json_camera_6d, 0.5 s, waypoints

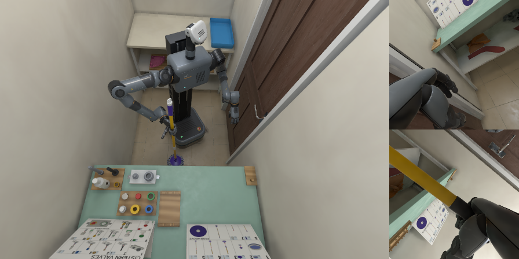R -170 60 1169, -8 91 -41, 99 10 3, 33, tips 17 -10 123, 24 40 66, 6 39 66, -13 36 60. L 313 -86 1428, -6 44 89, -23 -88 42, 44, tips 17 -17 123, 26 -77 124, 6 -77 125, -15 -78 121. Base. Camera 2051, 6 -44 -90
{"right": {"position": [-0.170, 0.060, 1.169], "rotation": [-0.071, 0.408, 0.910, 0.994, 0.100, 0.033], "gripper": 0.033, "thumb": [0.017, -0.010, 0.123], "index": [0.024, 0.040, 0.066], "middle": [0.006, 0.039, 0.066], "ring": [-0.013, 0.036, 0.060]}, "left": {"position": [0.313, -0.086, 1.428], "rotation": [-0.971, 0.181, -0.158, -0.232, -0.878, 0.419], "gripper": 0.044, "thumb": [0.017, -0.017, 0.123], "index": [0.026, -0.077, 0.124], "middle": [0.006, -0.077, 0.125], "ring": [-0.015, -0.078, 0.121]}, "base": [0.000, 0.000, 0.000]}

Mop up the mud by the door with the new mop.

{"right": {"position": [-0.168, 0.056, 1.168], "rotation": [-0.064, 0.401, 0.914, 0.995, 0.097, 0.028], "gripper": 0.035, "thumb": [0.017, -0.010, 0.123], "index": [0.024, 0.042, 0.063], "middle": [0.006, 0.042, 0.061], "ring": [-0.013, 0.038, 0.058]}, "left": {"position": [0.314, -0.090, 1.430], "rotation": [-0.971, 0.180, -0.159, -0.232, -0.876, 0.423], "gripper": 0.044, "thumb": [0.017, -0.017, 0.123], "index": [0.027, -0.077, 0.124], "middle": [0.006, -0.077, 0.124], "ring": [-0.016, -0.078, 0.121]}, "base": [-0.047, -0.006, 0.247]}
